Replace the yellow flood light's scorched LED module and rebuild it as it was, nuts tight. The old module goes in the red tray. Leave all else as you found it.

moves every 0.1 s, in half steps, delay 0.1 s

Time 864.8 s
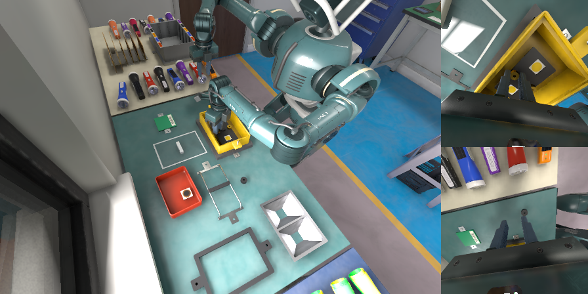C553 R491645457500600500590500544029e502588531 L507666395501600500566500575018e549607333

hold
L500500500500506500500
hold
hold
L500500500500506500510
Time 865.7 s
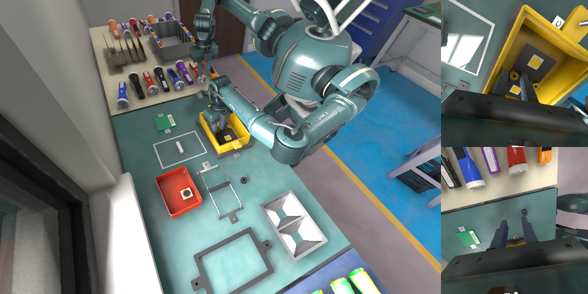C553 R491645457500600500590500544029e502588531 L507666395500600500576500565026e549608333

L500466500500484500500
L504444491500482500500
L515428478500488500500
L528432456500490500496
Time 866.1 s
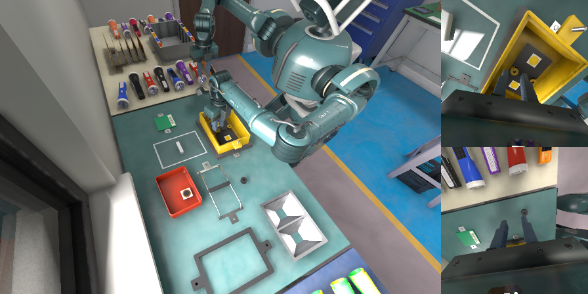C553 R491645457500600500590500544029e502588531 L507660394500600500570500572026e550605332

L544458430500484500500e558474444
L555482413500476500500
L557494408500468500500
L558500406498464499500
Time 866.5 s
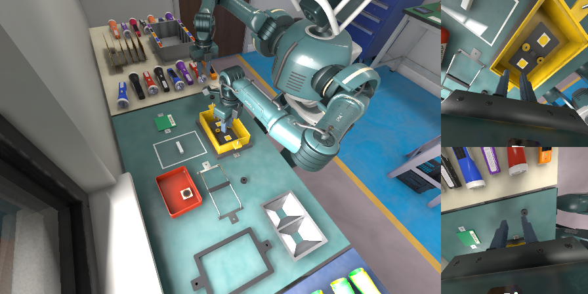C553 R491645457500600500590500544029e502587531 L516650380500600500561500580022e562599321

L558500406499462497500
L558500406501462498500e602502454
L560500407500462500500
L559500409500462500500
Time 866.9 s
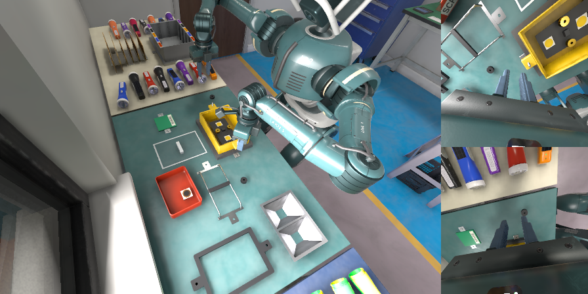C553 R491645457500600500590500544029e502588531 L528650360500600500536500593022e583601309

L557500408500464500500
L558500406498464499500
L558500406498462499500
L558500406500462500500
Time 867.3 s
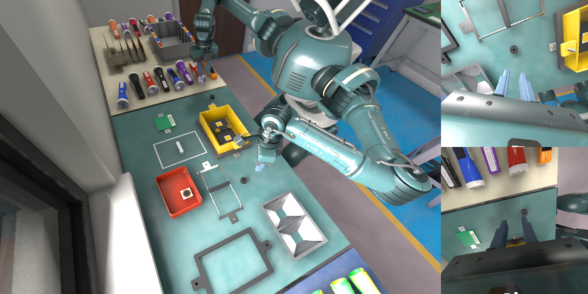C553 R491645457500600500590500544029e502588531 L541650340500600500509500600022e607603304

L558500406501462498500
L558502406499462497500
L557502408498462499500
L556514411500464500500
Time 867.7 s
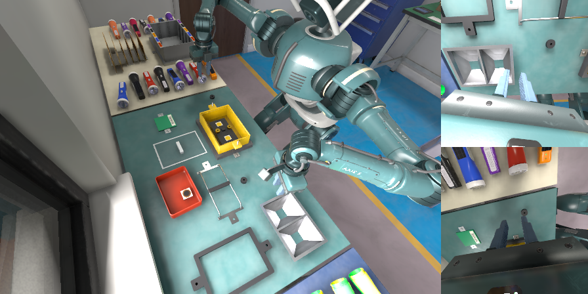C553 R491645457500600500590500544029e502588531 L553650319500600500480500598022e626605305

L552534419500468500500
L537548442498478499500
L517550473498490499500
L503538495
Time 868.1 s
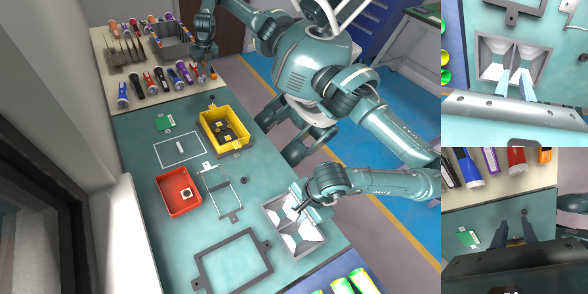C553 R491645457500600500590500544029e502588531 L564656303500600500458500591022e639607309

L500518500
hold
hold
hold
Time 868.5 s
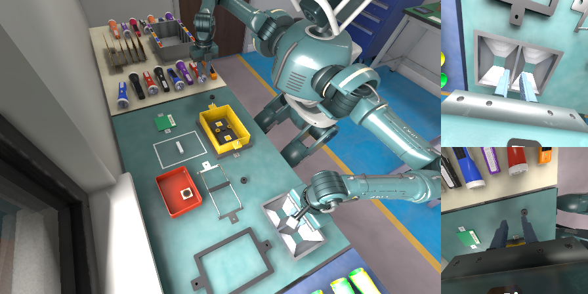C553 R491645457500600500590500544029e502588531 L564661302500600500457500590022e639607309

hold
L497518501
L496536500
L498540499
L501530498
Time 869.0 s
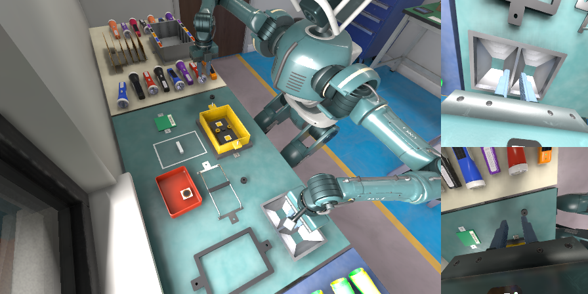C553 R491645457500600500590500544029e502588531 L564666302500600500457500591022e639608309

L500516500
L500506500
hold
L500500500500500500478
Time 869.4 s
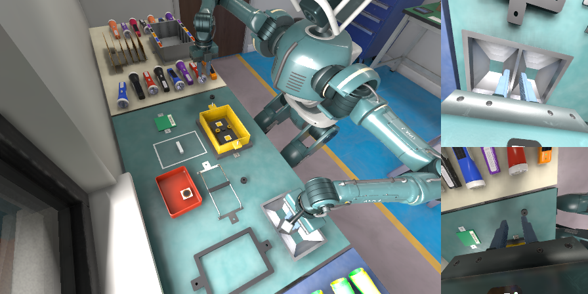C553 R491645457500600500590500544029e502588531 L564669302500600500457500590022e639608309

L500500500
hold
hold
hold
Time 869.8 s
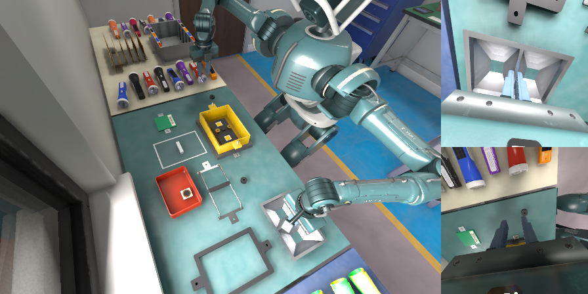C553 R491645457500600500590500544029e502588531 L564669302500600500457500591005e639608309

hold
L500494500
L500474500
L499448502
L497422507
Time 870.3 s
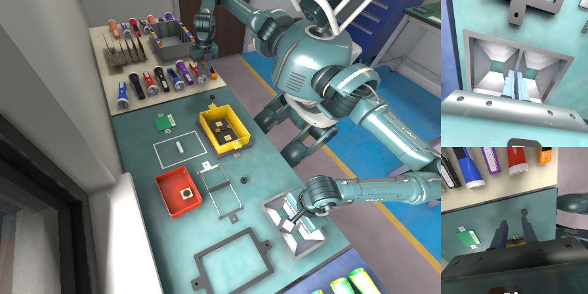C553 R491645457500600500590500544029e502588531 L564665302500600500457500590004e639608309

L490406515
L477414538
L465434563
Re500500500 L457462581e448484484
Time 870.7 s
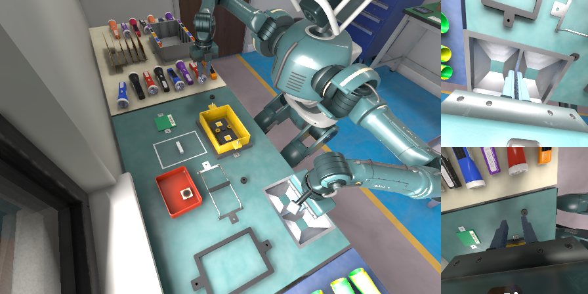C553 R491645457500600500590500544029e502588531 L561647308500600500457500591004e636606308

L451482589
L450494591
L449500593
L449500593
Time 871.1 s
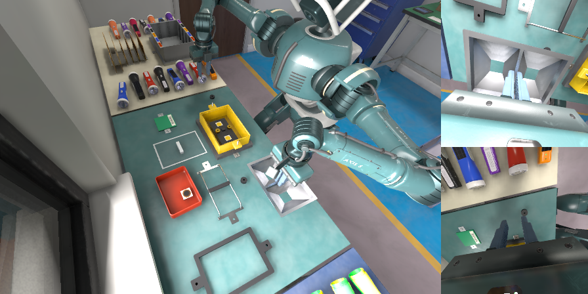C553 R491645457500600500590500544029e502588531 L550644327501600499457501591004e622603304

L449500593e412484498
L451500594e410482503
L449500593e404480511
L449500593
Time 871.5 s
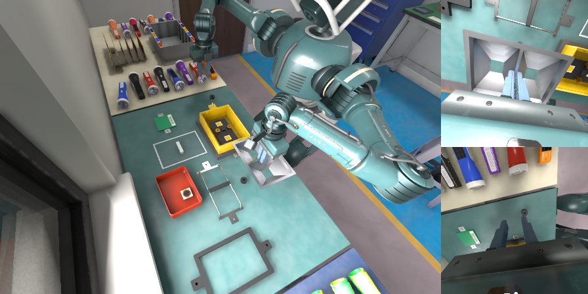C553 R491645457500600500590500544029e502588531 L540644347500600499458501591004e603600304

L450500591
L449500593
L449500593
L450500591e407486551
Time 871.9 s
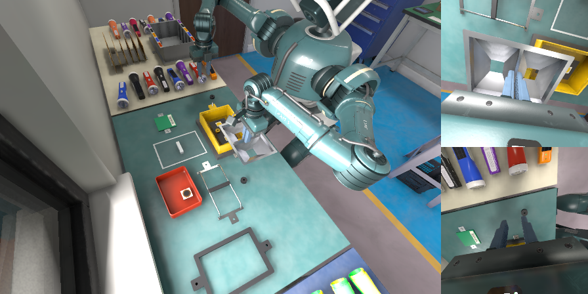C553 R491645457500600500590500544029e502588531 L529644367501600500458501591004e581597310

L451500592e412484558
L451504592501498503500e420488561
L451512589e424496566
L457534575
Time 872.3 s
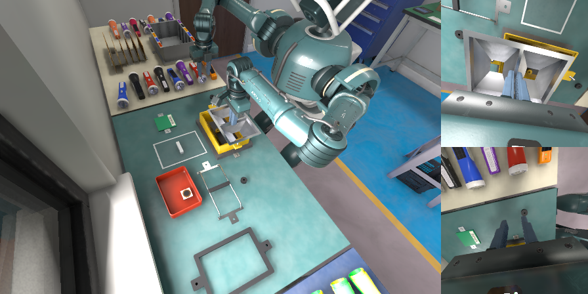C553 R491645457500600500590500544029e502588531 L518644387500600500457500590004e561594322

L469554556
L484558530
L496548509
L500528500
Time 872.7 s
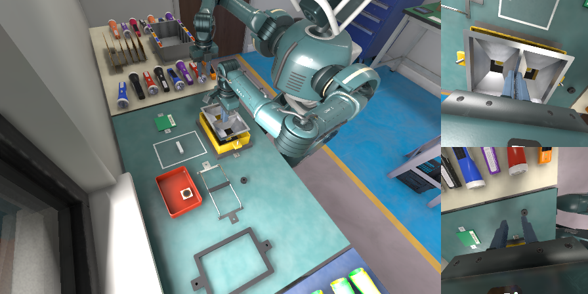C553 R491645457500600500590500544029e502588531 L513655398500600500457500590004e550599332

hold
hold
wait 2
L501510498500502500500
L501522498500504500500
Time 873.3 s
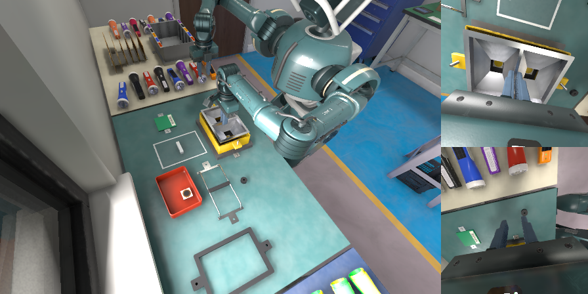C553 R491645457500600500590500544029e502588531 L513657397500600500457500590004e550601332

L500524500
L500520500
L500512500
hold
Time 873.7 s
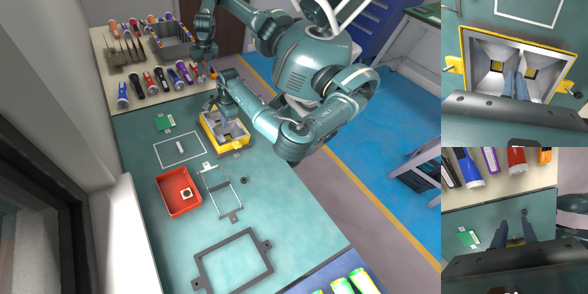C553 R491645457500600500590500544029e502588531 L513662397500600500458500591004e550603332

hold
L498500499
L498500499499500502517
hold
L500500500
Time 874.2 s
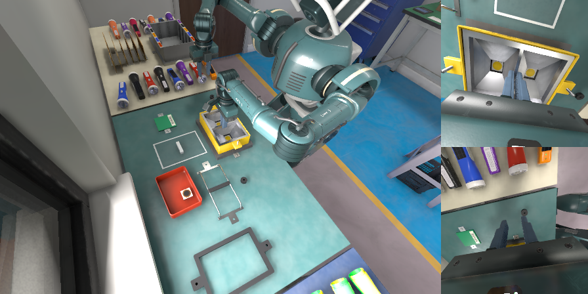C553 R491645457500600500590500544029e502588531 L513662397500600500458500591006e550603332

hold
R500500496 L500496500
R493502472 L500478500
R486504447 L500460496e502476501
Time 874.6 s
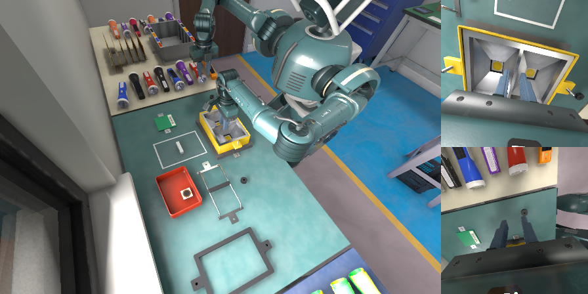C553 R491645457500600500590500544029e502587531 L513662397500600500458500591021e550603332

R477506418 L499450471500490500500e516470485
R474506401 L498448444501478498507e533474467
R472506391 L499464420501470498500e549480453
R472506391 L498482406500466500500e555492449
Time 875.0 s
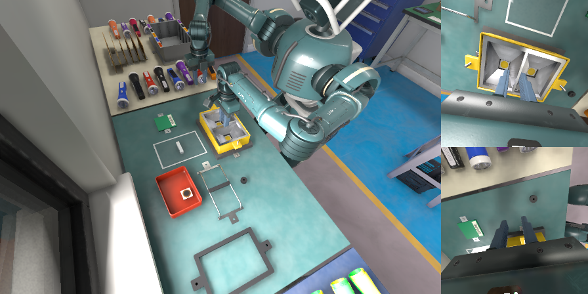C553 R487646441500600500590499544029e494582515 L512652391500600500451500587026e554598328

R471506393 L499494400500464500500
R471508393 L499500400500464500500
R470508390 L499500400500464500500
R470506392 L499500400498464499500
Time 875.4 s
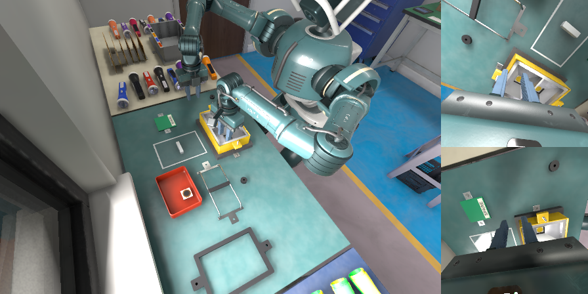C553 R481647418501600501590499543029e488581491 L512650370500600500430500572028e566598318

R471506393 L497500401498464499500
R471506393 L497500401500462500500e544502477
R471512393 L499500400500462500500e543496480
R472522400 L499500400499464502500
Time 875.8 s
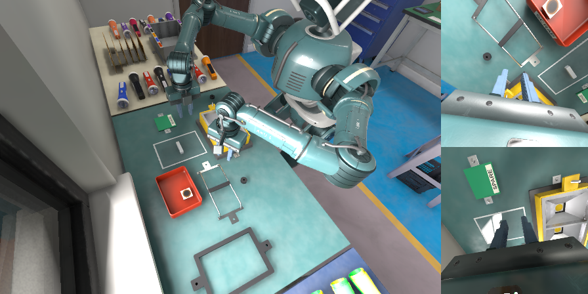C553 R474649395501600501590499543029e488585467 L511650349500600500413500550028e577599311

R476546420 L498500402497464501500
R483566443 L498500402498464499500
R490568471 L498500402500464500500
R494556490 L498498402500464500500
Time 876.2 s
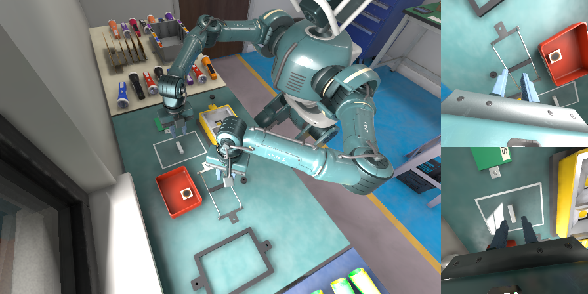C553 R470658377501600501590499543029e494595447 L511650327500600500403500524028e584599308

R496530500 L498498402500464500500
R499510502499500502500 L497502401497464501500e500496500
L499512400497464501500e493498501
L498522406500466500500e489508504
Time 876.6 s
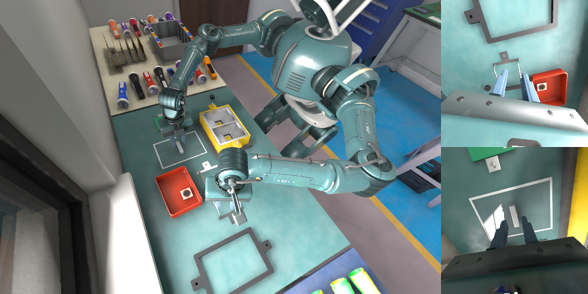C553 R469666376500600500590499543029e494599445 L510650306500600500400500497028e585600308

R498500499 L499552428500474500500e488522503
L497574454497484501500e490526502
L500570478497492501500e496524500
L499552493e500522500
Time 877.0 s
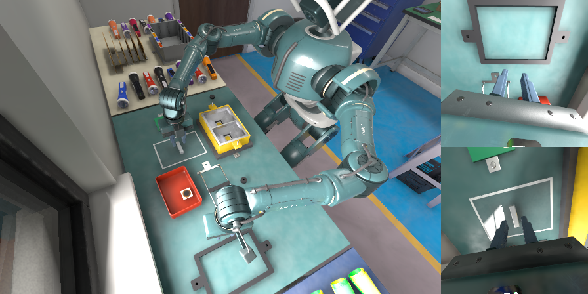C553 R469666376500600500590500543029e494599445 L510660290500600500403500477028e583604308

L500528500
hold
hold
hold
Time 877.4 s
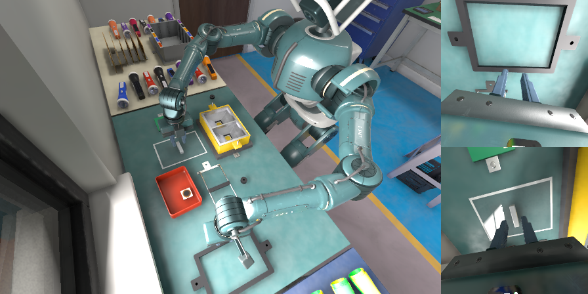C553 R469666376500600500590500543029e494599445 L510667289500600500403500476028e583607308

hold
R502518501
R502534501
R501538503
R500528500
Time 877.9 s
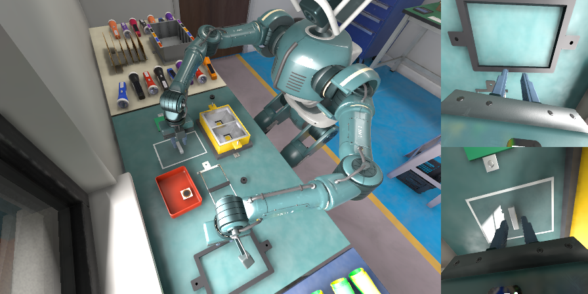C553 R469669376500600500590500543029e494601445 L510667289500600499403500476028e583607308

R500516500
R500506500
hold
R500500500500500500480
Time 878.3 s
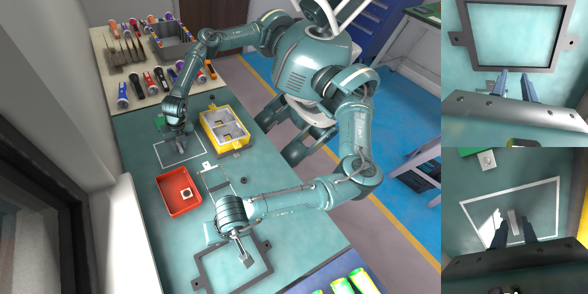C553 R469673376500600500590500543029e494603445 L510667289500600500403500476028e583607308

hold
hold
hold
R500500500500500500495
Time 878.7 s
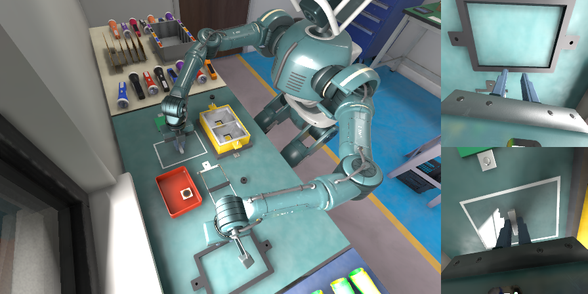C553 R469673376500600500590500543013e494603445 L510667289500600500403500476028e583607308

hold
R500494500500500500495 L499500502500494500500
R500472500 L499500502500460500500
R500444500 L500500500500426500500
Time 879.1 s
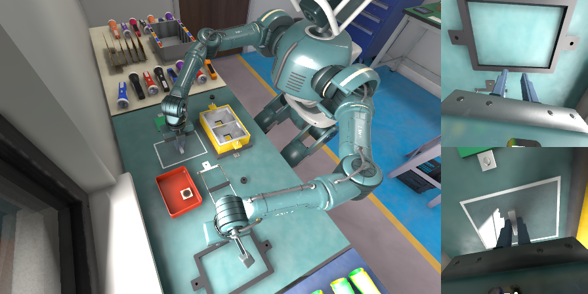C553 R469673376500600500590499543012e494603445 L510667289500600500404500471028e583607308

R500416500 L501500498500408500500
R502400501500498500500 L500500500500406500500e500496500
R511408505500488500500 L499500502499406502500
R521430512500478500500 L500500500499404502500
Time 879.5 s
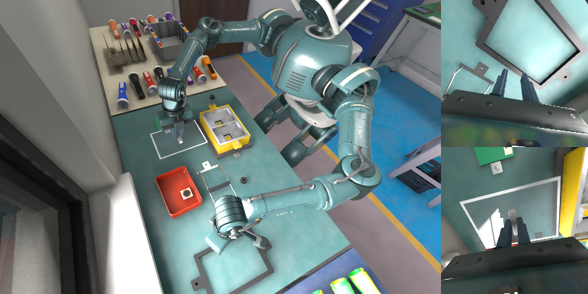C553 R469654376500600500589500545012e494594446 L510667289501600500443500418028e582607308

R531458515501468498500 L500502500502404501500
R536476517501464498500 L500500500502404501500
R538490518500462500500e492490516 L500500500499406502500e500492500
R536494517500462500500e494486526 L500500500499412502500
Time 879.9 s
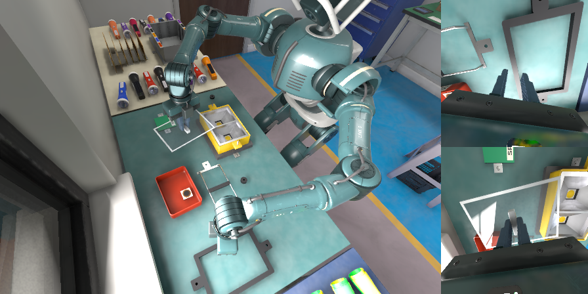C553 R476646380500600500576500565012e493587451 L510667289500600500510500401028e582607308

R536496517500462500500 L500498500500444500500
R536496517500464500500 L500498500500478500500
R536500517501462498500
R536498517501462498500
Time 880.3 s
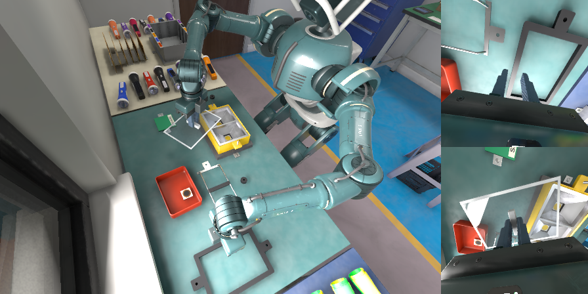C553 R484645383500600500555500584012e492584457 L510667289500600500543500410028e582605308

R538500518501462498500
R538500518500462500500
R536500517500464500500
R536500517500464500500
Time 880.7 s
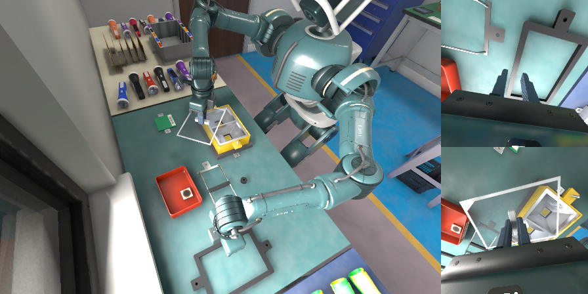C553 R492645387500600500529500596012e491584461 L510667289500600500543500410028e583605308

R536500517501462498500
R536498517501462498500
R536500517500462500500
R538504518500462500500
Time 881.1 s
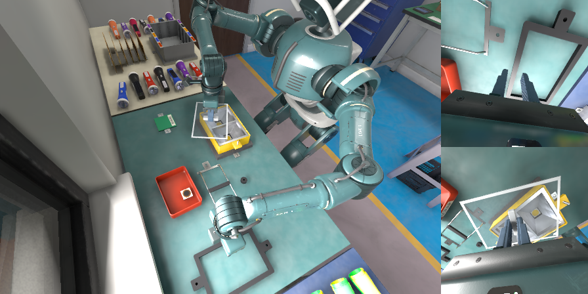C553 R500645391500600500501500600012e490583464 L510667289500600500543500410028e583605308

R536506517501462498500
R536508517501464498500
R536514517500464500500
R534522516500466500500
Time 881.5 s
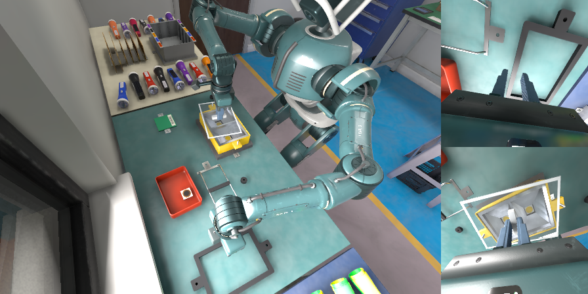C553 R508647395500600500473500596012e489584466 L510667289500600500543500410028e583605308

R525530512500474500500
R514534507502486501500
R505524503501494498500
hold
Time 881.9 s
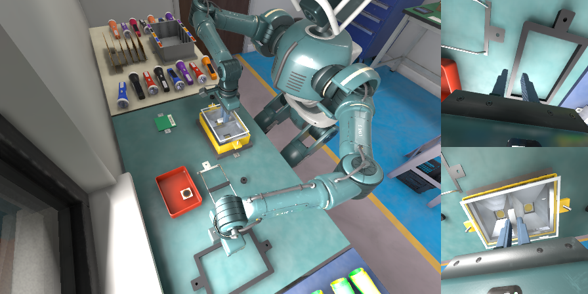C553 R513653397500600500457500590012e488587466 L510667289500600500543500410028e583605308

R499498502500500500500
R500498500
hold
hold
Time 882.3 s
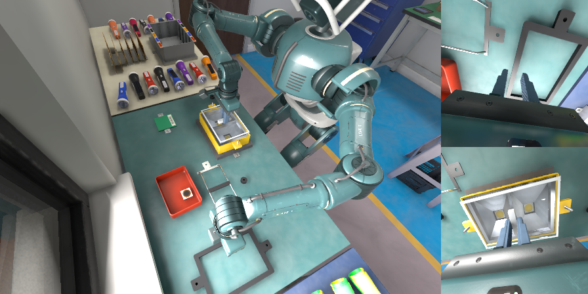C553 R513654397500600500457500590012e488588466 L510667289500600500543500410028e583605308

hold
R500508500500502500500
R499516497 L502504501
R501520498 L504520500
R501516498 L504534500500502500500
